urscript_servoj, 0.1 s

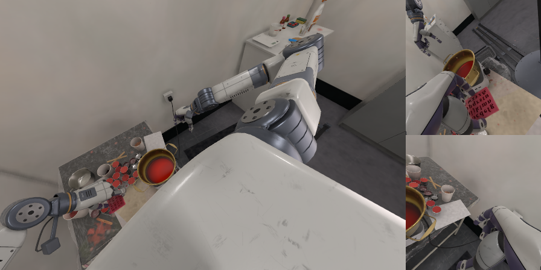R joints 39 87 -76 124 39 -27 63, 414 -315 201, -2 25 -97, 100 9 0, 55, tips 15 0 124, 15 94 125, 6 44 74, -10 40 66, -21 39 59. L joints 52 46 -75 107 92 -61 -57, 406 100 183, 0 0 -100, 28 96 0, 33, tips 15 -13 124, 15 -77 125, 6 -45 66, -10 -41 58, -22 -41 53. Torso joints 758. Base. Camera 91 -55 764, 32 -42 -85, -80 -60 0
servoj([0.6886, 1.5178, -1.3182, 2.1614, 0.6817, -0.4710, 1.0935]) # right
rq_move(110) # right
set_thumb([0.015, 0.000, 0.124]) # right
set_index([0.015, 0.094, 0.125]) # right
set_middle([0.006, 0.044, 0.074]) # right
set_ring([-0.010, 0.040, 0.066]) # right
set_little([-0.021, 0.039, 0.059]) # right
servoj([0.9091, 0.8092, -1.3166, 1.8666, 1.6059, -1.0660, -0.9922]) # left
rq_move(168) # left
set_thumb([0.015, -0.013, 0.124]) # left
set_index([0.015, -0.077, 0.125]) # left
set_middle([0.006, -0.045, 0.066]) # left
set_ring([-0.010, -0.041, 0.058]) # left
set_little([-0.022, -0.041, 0.053]) # left
set_torso([0.758])
set_base([0.000, 0.000, 0.0000])

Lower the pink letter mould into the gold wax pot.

servoj([0.6882, 1.5181, -1.3185, 2.1607, 0.6810, -0.4691, 1.0941]) # right
rq_move(109) # right
set_thumb([0.015, -0.001, 0.124]) # right
set_ring([-0.010, 0.040, 0.065]) # right
servoj([0.9543, 0.6950, -1.3650, 1.8723, 1.5386, -1.0449, -0.8512]) # left
rq_move(207) # left
set_thumb([0.016, -0.020, 0.124]) # left
set_index([0.015, -0.072, 0.125]) # left
set_ring([-0.010, -0.042, 0.058]) # left
set_little([-0.021, -0.040, 0.054]) # left
